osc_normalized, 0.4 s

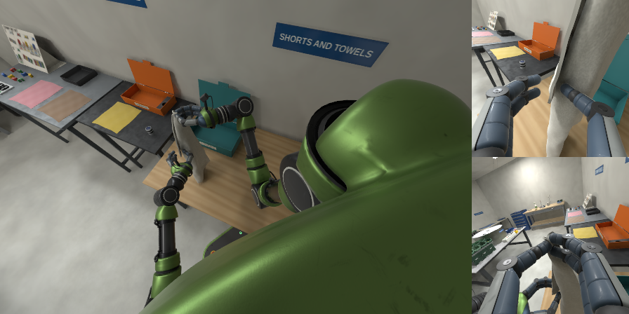R 558 -110 506, 70 71 -9, 69 -71 -17, 0, tips 0 -7 142, 12 7 144, -12 5 144. L 561 -41 293, 93 -23 -28, -24 -97 0, 30, tips 0 24 145, 12 -23 146, -12 -23 146. Base. Head -35 60. Camera 88 -39 935, 41 -29 -87, -57 -82 0

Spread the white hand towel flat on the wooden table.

[0.000, 0.000, 0.000, 0.000, 0.000, 0.000, 1.00, 0.000, 0.000, 0.000, 0.000, 0.000, 0.000, 0.000, 0.000, 0.000, 0.020, -0.012, -0.008, 0.000, 0.000, 0.000, 0.60, 0.000, -0.031, -0.008, 0.000, 0.017, -0.001, 0.000, 0.014, -0.001, 0.000, 0.000, 0.000, 0.000, 0.000]
